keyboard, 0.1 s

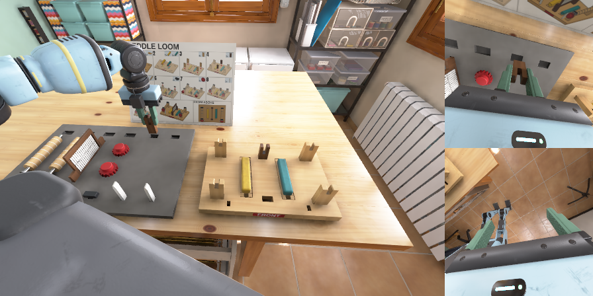R 449 203 0, 0 100 0, 91 0 -40, 110. L -247 385 517, 0 100 0, 100 0 -6, 27. Base. Head 24 45. Camera 473, 0 71 71, 100 0 0

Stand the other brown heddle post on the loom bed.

L> d19 r3 s13 x27
